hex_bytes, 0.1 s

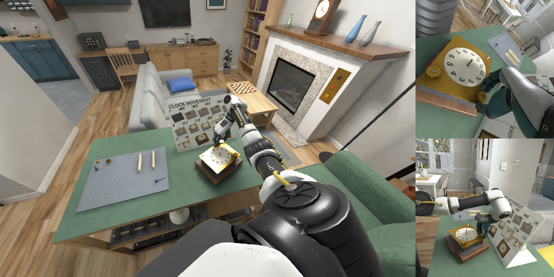R 81 598 555, 0 100 0, -84 0 -54, 30, tips 15 24 125, 24 69 126, 6 69 126, -10 40 66, -21 39 59. Base. Head -35 46. Camera 698, 0 72 69, 100 0 0

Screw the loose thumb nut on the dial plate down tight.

8018048027F77FB817C067FE83F8007FF7AD7FF8007B4800800800800800800800800800800800800
